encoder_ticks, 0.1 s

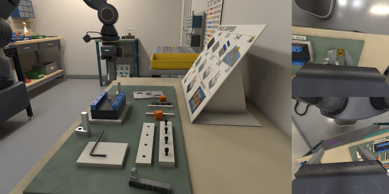R joints -48 -4 -9 113 -16 84 43, 273 -120 320, 0 0 -100, 0 100 0, 110. L joints 31 20 -7 110 -22 40 -9, 343 441 80, 0 0 -100, -23 97 0, 23. Torso joints 535. Base. Camera 693 -208 266, -29 89 -36, 95 31 -1
1501,2006,1948,3334,1866,3003,2537,110,2404,2272,1972,3304,1802,2500,1948,23,535,0,0,2048

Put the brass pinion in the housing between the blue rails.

1501,2006,1948,3334,1866,3003,2537,110,2309,2265,1981,3328,1774,2519,2059,0,535,0,0,2048
